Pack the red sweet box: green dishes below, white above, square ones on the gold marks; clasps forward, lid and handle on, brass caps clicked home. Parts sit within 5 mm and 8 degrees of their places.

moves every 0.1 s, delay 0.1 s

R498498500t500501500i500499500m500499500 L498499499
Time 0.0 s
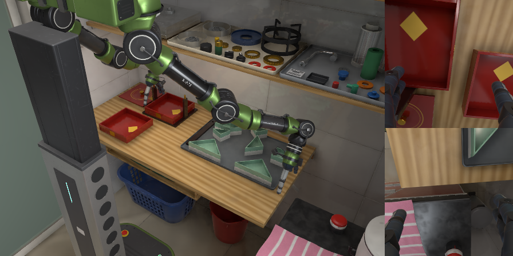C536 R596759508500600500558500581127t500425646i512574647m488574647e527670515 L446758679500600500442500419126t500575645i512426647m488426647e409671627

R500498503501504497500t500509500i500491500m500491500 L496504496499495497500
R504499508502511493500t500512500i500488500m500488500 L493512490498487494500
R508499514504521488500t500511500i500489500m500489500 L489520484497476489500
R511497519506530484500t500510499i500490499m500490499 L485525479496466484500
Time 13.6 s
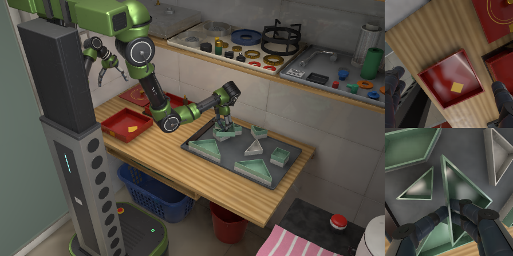C536 R538766614513598487567482428000t500492644i512506646m488506646e468719565 L391732679500600500595500532126t500575645i512426647m488426647e353721603

R419495538501515500500
R420496540501516500500
R422498543501516500500
R424498546501516500500
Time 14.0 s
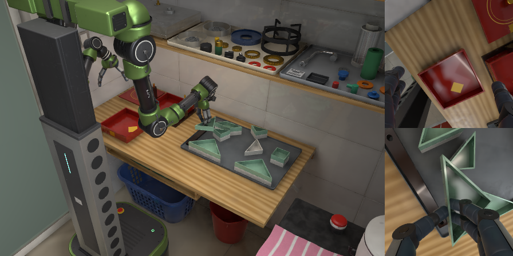C536 R516765624511598486555482419000t500492644i512506646m488506646e455722560 L391732679500600500595500532126t500575645i512426647m488426647e353721603

R425499547501515500500
R425499548501515500500
R425499549501515500500
R427499550501515500500
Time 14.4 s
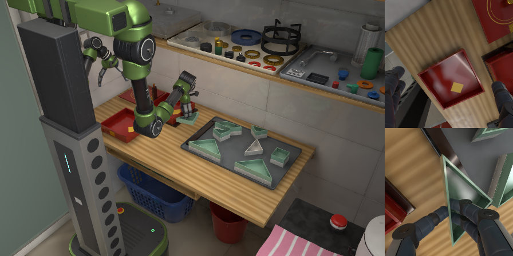C536 R489765641509598484539481410000t500492644i512506646m488506646e451722560 L391732679500600500595500532126t500575645i512426647m488426647e353721603

R433503555501514500500
R443507560501513500500
R462512561501511500500
R480516559501509500500
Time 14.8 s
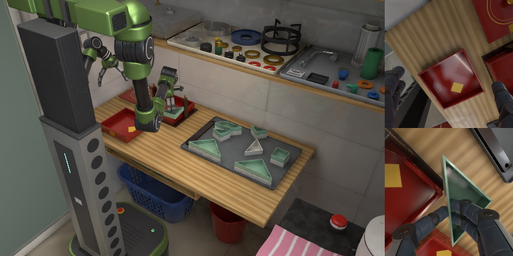C536 R468766659507598482524481405000t500492644i512506646m488506646e450721568 L391732679500600500595500532126t500575645i512426647m488426647e353721603

R496516550501507500500
R505514539501505500500
R508509524 L500499498
hold
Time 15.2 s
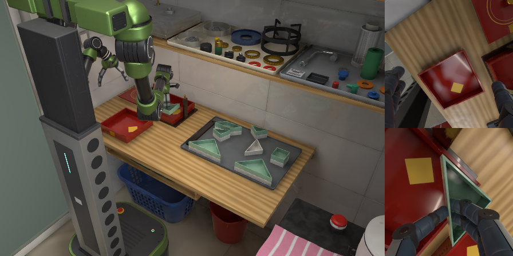C536 R464771676505598482515481403000t500492644i512506646m488506646e451717583 L391732679500600500595500532126t500575645i512426647m488426647e353721603

hold
hold
hold
Rt500522488i500479489
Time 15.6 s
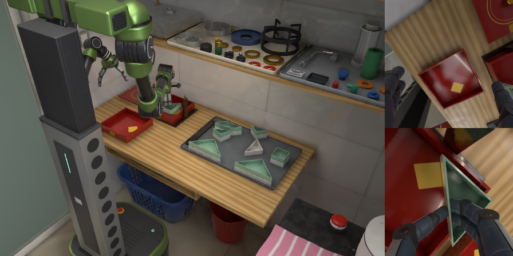C536 R466772679505598482514482403000t500492644i512506646m488506646e452716586 L391732679500600500595500532126t500575645i512426647m488426647e353721603

hold
hold
R500500499
R501500499
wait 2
R500499499
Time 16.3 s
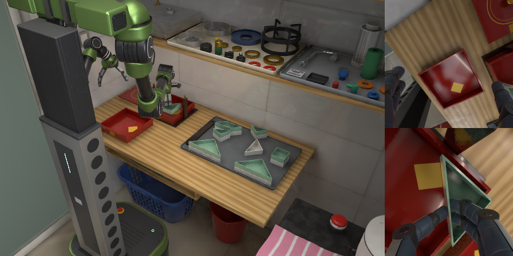C536 R466772679505598482514482403000t500492644i512506647m488506646e452716586 L391732679500600500595500532126t500575645i512426647m488426647e353721603

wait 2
R502502495499500499500
R505505491499501498500
R505511491
R503516494
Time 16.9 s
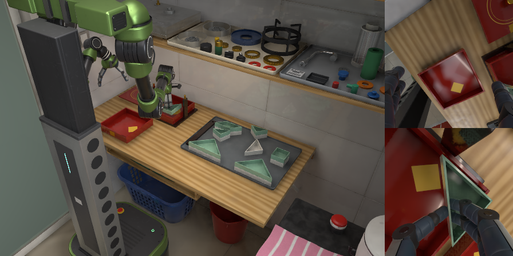C536 R467773677506598482514481403000t500492644i512506647m488506646e452716586 L391732679500600500595500532126t500575645i512426647m488426647e353721603

R501520497
R500522498
R500520499
R500516499
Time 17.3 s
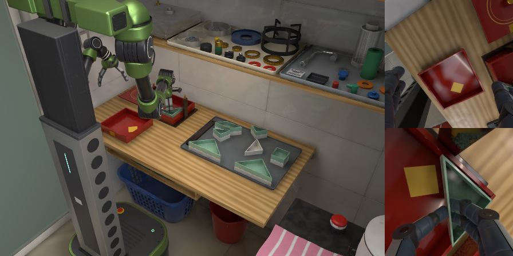C536 R467780677507598481513480403000t500492644i512506647m488506646e452716585 L391732679500600500595500532126t500575645i512426647m488426647e353721603

R501510497
R501506494
hold
hold
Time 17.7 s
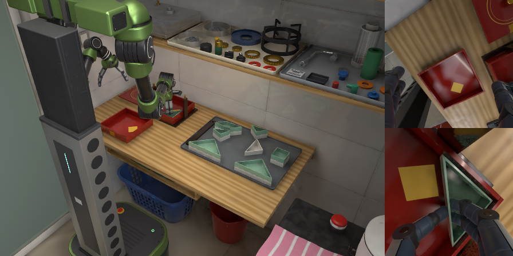C536 R467783676507598481513481403000t500492644i512506647m488506646e452716584 L391732679500600500595500532126t500575645i512426647m488426647e353721603

hold
hold
Rt500517492i500484492m500484492
Rt500506498i500494498m500494498
Rt500499500i500501500m500501500
